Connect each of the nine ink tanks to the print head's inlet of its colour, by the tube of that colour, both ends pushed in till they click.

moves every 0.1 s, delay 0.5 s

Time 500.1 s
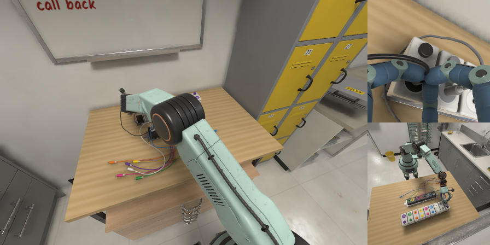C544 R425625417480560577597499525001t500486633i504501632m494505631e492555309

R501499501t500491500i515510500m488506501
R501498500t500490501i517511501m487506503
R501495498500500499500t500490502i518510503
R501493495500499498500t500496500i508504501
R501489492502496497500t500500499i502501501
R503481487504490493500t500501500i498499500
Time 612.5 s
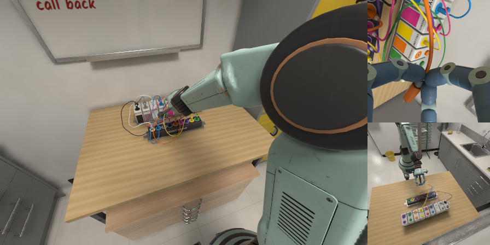C544 R485599390482558579498419559002t500487633i502502633m490505632e531512276

R508500544508528518500t500501500i500499500m503498501
R505502544509527519500
R503504543510526520500m504498500
R502507542510526520500m505497499
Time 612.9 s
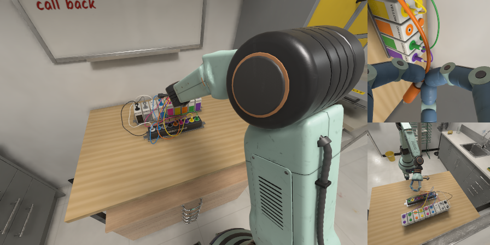C544 R493597408505551586544422544002t500487633i502502633m491505632e525518287

R501513539511526520500m506497499
R501519536511525521500
R501527528510523520500m506496498
R501533519508521518500m506496498
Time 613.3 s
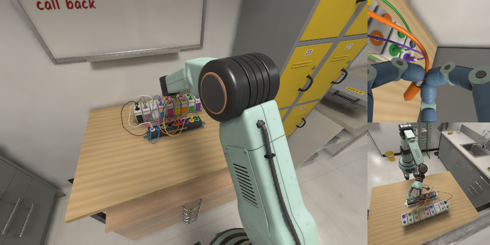C544 R498597427527546584577437510003t500486634i503502634m491505634e518529302

R500534511506515513500t500504497i495498496m504497496
R499532505503510509500t500506496i492497494m507496494
R500523501502505505500t500508495i489495491m509495491
R500514500m510494492
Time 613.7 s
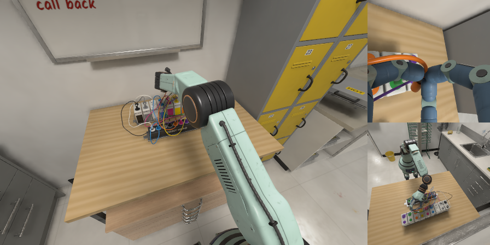C544 R499604442545546577589465469002t500486634i505502635m493504635e510550317

R500505500500500500500t500507496i490496493m509495493
R500502500t500505497i492497495m507496495
Rt500504498i493498496m506497496
hold
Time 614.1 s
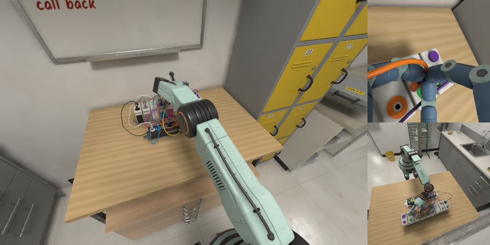C544 R499618446552550570584484449002t500486633i505501634m494504634e505570326

hold
hold
R499498499
R499495498
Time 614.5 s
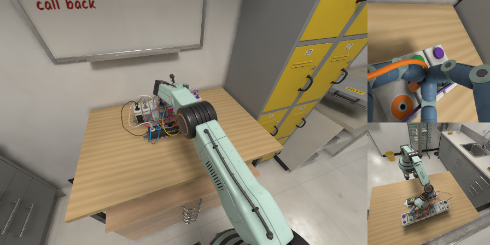C544 R499620446552550570584485448002t500487633i505501634m494504634e505572326

R497495496
R495497495
R493499493
R493500492
R493500493
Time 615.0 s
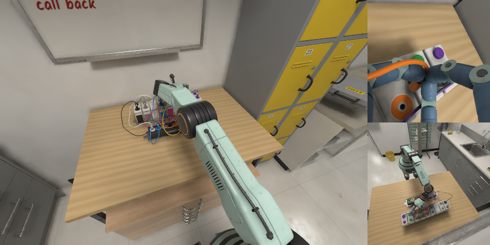C544 R499620446552550570584485448002t500487634i505501635m494504634e505572326

R495500494
R497501497
hold
hold
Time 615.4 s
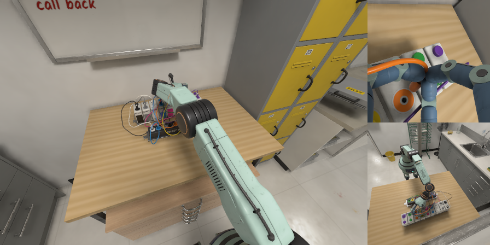C544 R497619444552550570584485448002t500487634i505502635m494504634e504569325

hold
R500503500
R500507500
R500508500m505497496
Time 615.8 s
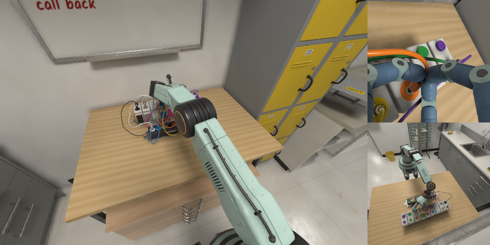C544 R495619442552550570584485448002t500487634i505502635m494504634e503567324

R501507500
R502506499499500503500
R503506498499500505500m505496496
R503505498499500506500t500505497i492497495
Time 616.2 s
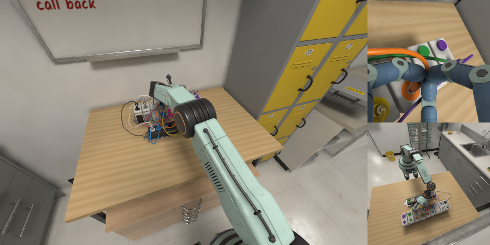C544 R495620442552550570584485448002t500487634i505502635m494504634e503568324

R502506497499500506500i492497494m505495496
R502506497499500506500i491497494
R502506497498500506500m505495496
R502506498498500506500
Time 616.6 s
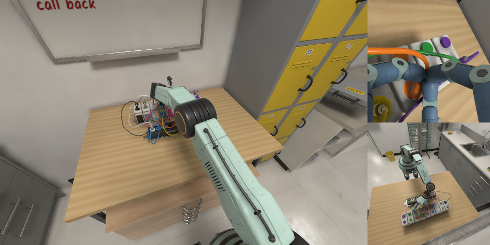C544 R495622441550551570585487448001t500487634i506502635m495505633e503568324

R502505498499500505500
R501501499499500504500
Ri491498494m504496497
R500500500500500500500t500503498i492499495m503496498
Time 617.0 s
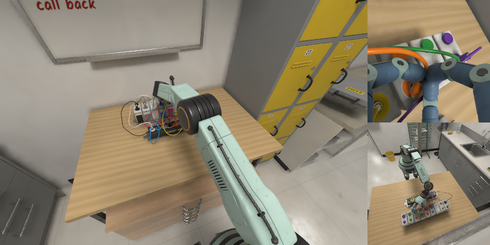C544 R496623441545556569586494449002t500487634i507501635m496505633e506563323

hold
hold
R501500503
R503500505t500504498i491498495m503496497
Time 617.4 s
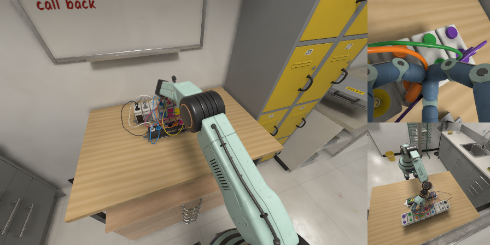C544 R497624440542560568586499449001t500487634i507501635m496504633e508560323

R504500506
R504499506
R504499505t500504497
R503499505i491498494m504496497
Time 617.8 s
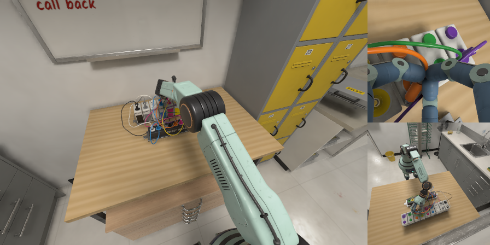C544 R497624440542560568586499449001t500487634i507501635m496504633e508560323

hold
R501500501
hold
Rm504496496
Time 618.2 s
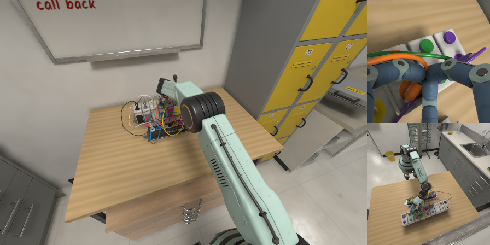C544 R499624442542560568586499449001t500487634i507501635m496504633e508562324

Rt500505497i490498494
R501500502m505496496
R502500503
R503501504
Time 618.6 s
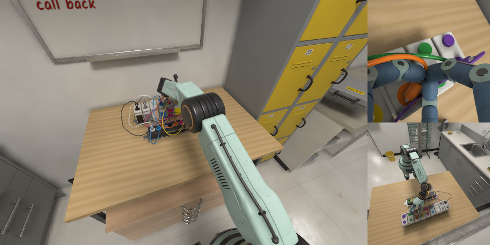C544 R499623443542560568586499449001t500487634i507501635m496504633e509563324

R503500504
hold
hold
hold
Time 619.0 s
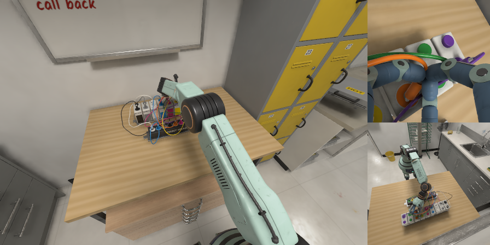C544 R500623444542560568586499449001t500487634i507501635m496504633e509563325

hold
hold
hold
hold
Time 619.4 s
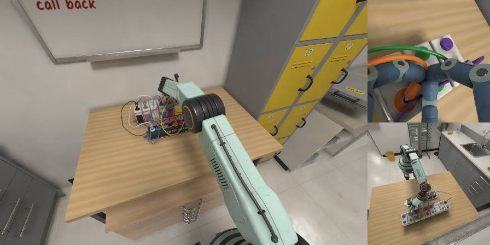C544 R500623445542560568586499449001t500487634i507501635m496504633e509564325

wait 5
R500503501
R500504501
R500505500
R500506499
R498505497
R496504495
R494503493
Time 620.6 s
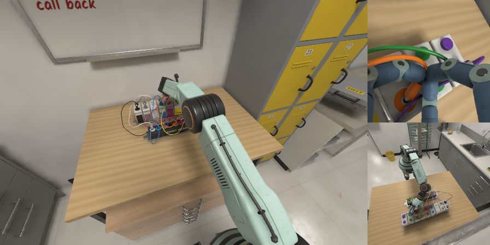C544 R500624445542560568586499449001t500487634i507501635m496504633e509565325

R494503492i489497493
R494504492t500506496i487497492m504494495
R494504493
R494505493
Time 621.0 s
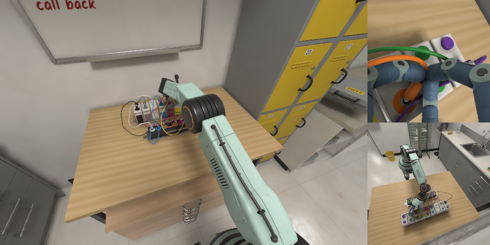C544 R500624445542560568586499449001t500487634i507501635m497504633e509565325

R494506492
hold
hold
hold
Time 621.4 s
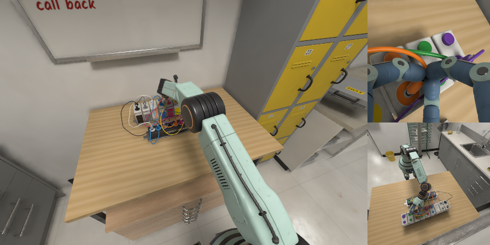C544 R499624443542560568586499449002t500487634i509499636m498505632e508562324

hold
R499511498t500511493i482495487m509490491
R499513498498500499500t500511492i481495486m510490490
R500516498t500511492i480494485m510490489
